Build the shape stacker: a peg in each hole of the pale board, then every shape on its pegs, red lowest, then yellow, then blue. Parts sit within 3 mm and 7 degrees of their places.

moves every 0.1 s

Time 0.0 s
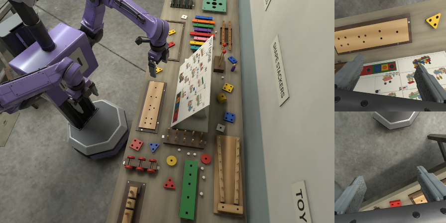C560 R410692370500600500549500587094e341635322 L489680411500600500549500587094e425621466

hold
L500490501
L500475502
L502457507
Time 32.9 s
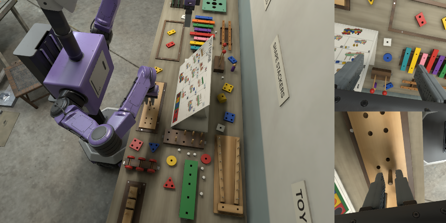C560 R477723390500600500401500514022e446661312 L526662478500600500514500599094e444622488

hold
hold
hold
R502483496500501500500
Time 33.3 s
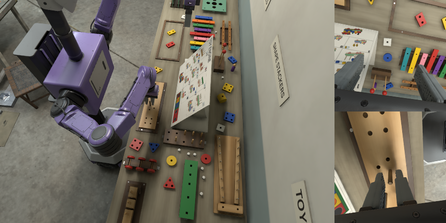C560 R477723390500600500401500515022e446660313 L526662478500600500514500599094e444622488

R506466490500503500500e490487496
R517456476500504500500e485487490
R527460462500504500500e483493485
R536469449500505500500e483498483
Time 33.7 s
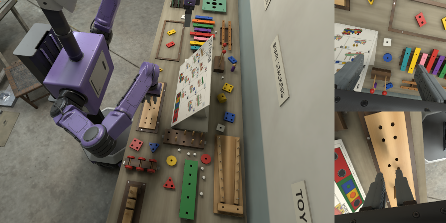C560 R482710383500600500402500519022e441656309 L526662478500600499514500599094e444622488

R540478443500506500500e485502484
R542488440500509500500e489507486
R542496438500511500500e493510488
R540508438499512500500e496514489
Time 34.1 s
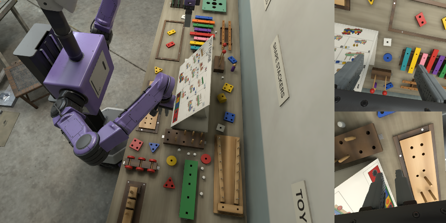C560 R496704364500600501404500527022e437658304 L526662478500600500514500599094e444622488

R537519440499511500500e500518491
R530533450499508500500
R522543463499506500500
R512543480
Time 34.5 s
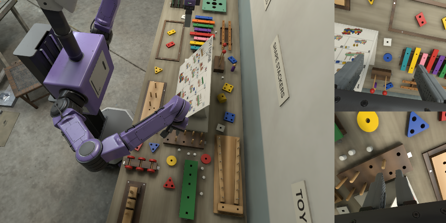C560 R509714342499600501408499539022e437666300 L526662478500600500514500599094e443622488

R506536491
R502521498
R500509500500500499500
hold
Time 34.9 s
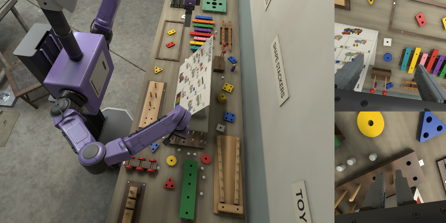C560 R511723340499600500409500541022e437669300 L526662478500600500514500599094e444622488

hold
hold
R500500501500500500478
hold
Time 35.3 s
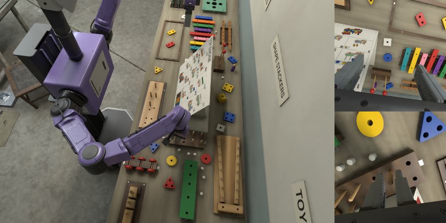C560 R511723340500600500409500541018e437669299 L526662478500600500514500599094e444622488

R500500500
hold
hold
hold
R499483501e500496501
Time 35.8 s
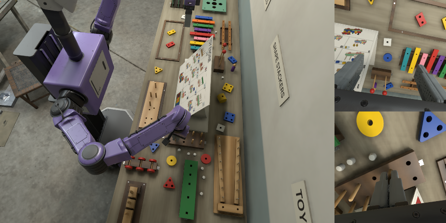C560 R511723340500600500409500541007e437669299 L526662478500600500514500599094e444622488

R498466503e499488503
R492455512500499500500e498481505
R483459523500497500500e496479505
R472471537500495500500e495482503
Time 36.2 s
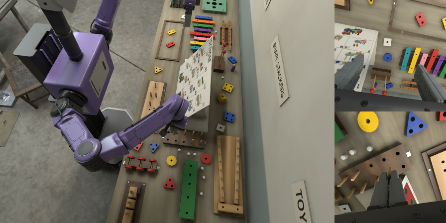C560 R507708345501600500408500539007e436664301 L526662478500600500514500599094e444622488

R463484547500494500500e496485503
R457496553500492501500e499489504
R455502555500490501500e502492506
R455506555501487501500
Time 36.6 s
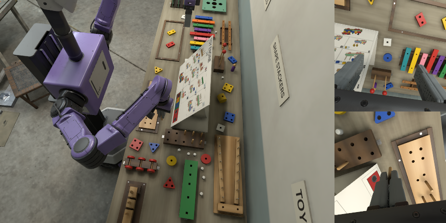C560 R491706364501600499404501528007e435659302 L526662478500600500514500599094e444622488

R456510554501486501500
R461516549501489501500
R468521542501493501500
R479523528501496500500e513506509
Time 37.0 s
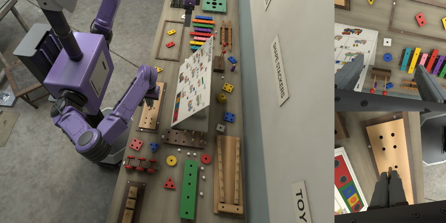C560 R479711380500600500401500516007e439657306 L526662478500600500514500599094e444622488

R490522515e510510504
R496515505
hold
hold
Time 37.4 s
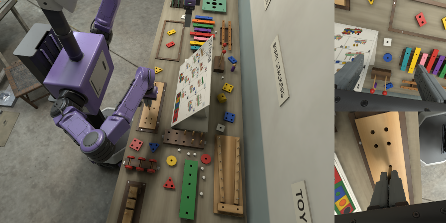C560 R476717384500600500401500515007e441659307 L526662478500600500514500599094e444622488

hold
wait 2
R500502500
R500505500
R500507500
